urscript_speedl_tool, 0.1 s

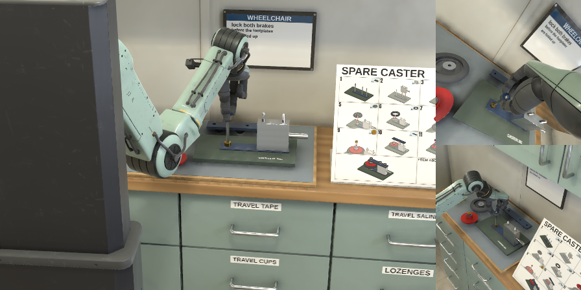R 23 754 1768, 0 100 3, 13 -3 99, 19, tips 19 34 149, 31 72 151, 8 73 150, -14 51 68. Base. Camera 1788, 0 43 90, 100 0 0

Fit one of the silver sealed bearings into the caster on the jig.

speedl(in_tool([0.000, 0.000, 0.000, 0.00, 0.00, 0.00]), a=5)
rq_move(246)
set_thumb([0.000, 0.000, 0.000])
set_index([0.000, 0.000, 0.000])
set_middle([0.000, 0.000, 0.000])
set_ring([0.000, 0.000, 0.000])
set_base([0.000, 0.000, 0.00])
